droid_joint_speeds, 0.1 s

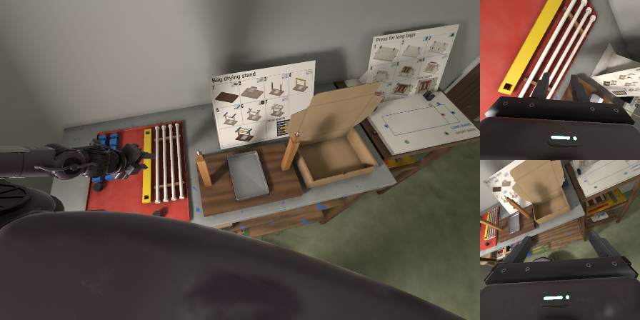R joints 71 132 -88 110 -34 44 -105, 320 -524 405, 64 42 -64, 33 -91 -26, 110. L joints 42 93 -99 106 -1 -7 -28, 379 443 136, 54 -11 -84, 72 -46 52, 40. Torso joints 911. Base. Head 17 60. Camera 115 19 805, 47 15 -87, 30 -96 0

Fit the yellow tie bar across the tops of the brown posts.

[0.00, 0.01, 0.00, 0.00, 0.00, 0.00, 0.00, 0.00, -0.09, -0.29, 0.02, -0.27, 0.01, -0.63, -1.05, 0.64, 0.000, 0.000, 0.000, 0.00, 0.00, 0.00]
